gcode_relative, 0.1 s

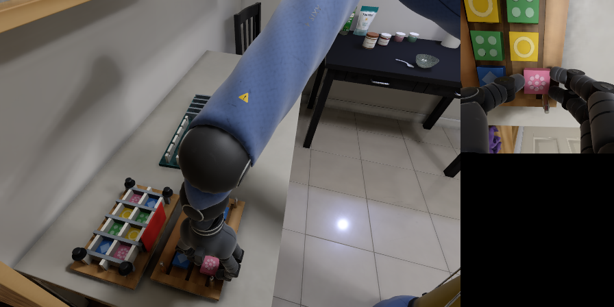R 432 -802 47, -1 0 -100, -34 94 0, 34, tips 0 -29 176, 15 27 178, -15 28 178. Base. Camera 598 -643 623, -58 -41 -70, -60 80 3

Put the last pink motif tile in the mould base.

G91 G1 X0.3 Y0.4 Z-0.8 A0.0 B0.0 C0.0 S19.0
